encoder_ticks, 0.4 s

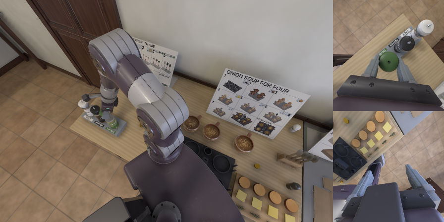R joints 38 -11 14 132 -1 44 -38, 239 -332 1174, 0 -1 -100, 0 -100 1, 94. L joints 99 0 54 97 -57 26 -69, -73 531 1052, -39 17 -90, 38 92 1, 49. Torso joints 829. Base. Head 55 60. Camera -22 56 1688, 29 41 -87, 82 -57 0
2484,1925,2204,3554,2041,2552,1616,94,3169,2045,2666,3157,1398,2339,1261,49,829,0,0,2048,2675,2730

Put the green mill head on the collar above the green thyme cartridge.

2483,1924,2203,3555,2041,2553,1617,94,3168,2066,2745,3096,1324,2319,1343,37,829,0,0,2048,2673,2730
